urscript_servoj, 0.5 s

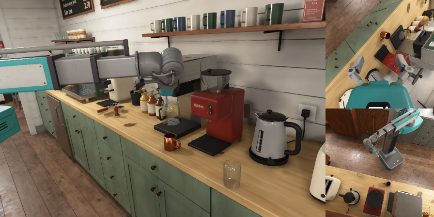R joints 84 94 94 36 -100 -3, 233 -618 382, 56 24 -79, 79 14 60, 70. Torso joints 937. Camera -547 -693 627, 94 9 -33, 7 -99 -7
servoj([1.4610, 0.094, 0.094, 0.6345, -1.7446, -0.0516])
rq_move(1)
set_torso([0.937])

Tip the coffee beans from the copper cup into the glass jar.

servoj([1.3385, 0.136, 0.136, 0.9179, -1.8182, 0.6827])
